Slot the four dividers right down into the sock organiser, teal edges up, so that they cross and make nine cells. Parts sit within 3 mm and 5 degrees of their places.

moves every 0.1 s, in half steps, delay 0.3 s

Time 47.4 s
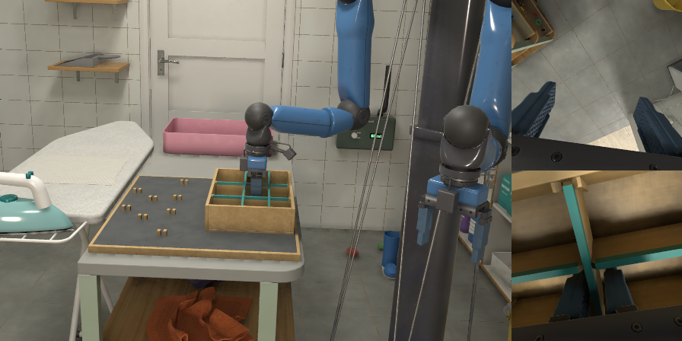C517 R507637634500600500497500400021e575582675 L593611502500600500573500432094e629577569

R503448501
R507428500500500500540
R528432498500500500540
R553446496499500498540
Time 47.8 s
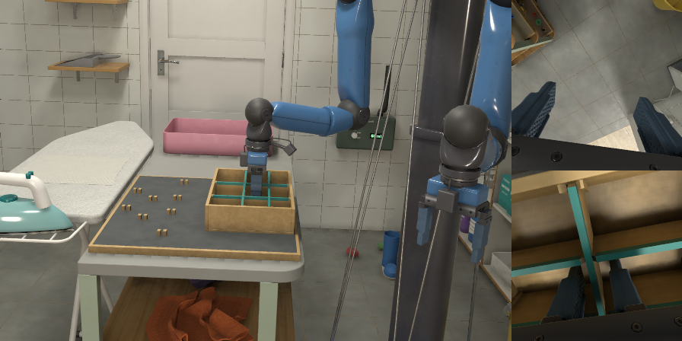C517 R507631634500600500497500400032e575582675 L594611502500600500573500432094e629577569

R585462494499500498534
R608476492
R611480493
R600478495
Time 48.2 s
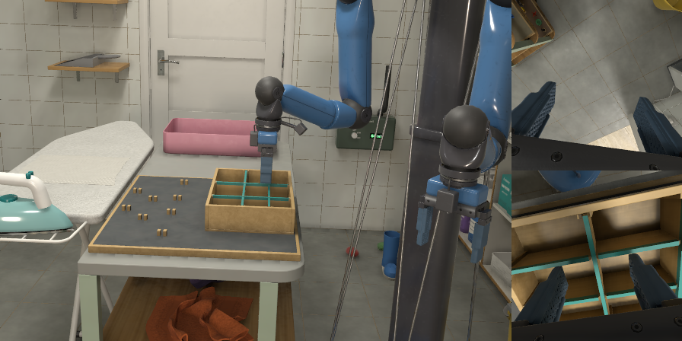C517 R518618633500600500497500400089e579581680 L593611502500600500573500432094e629577569

R577478496
R553480496
R531488496
R515494497
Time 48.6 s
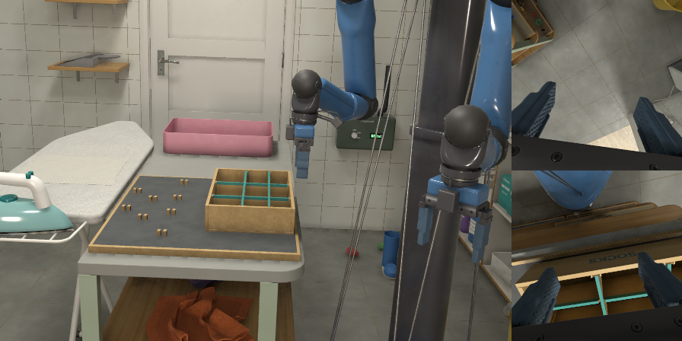C517 R540613631499600500497500400094e583577695 L594611502500600500573500432094e629577569

hold
hold
hold
hold
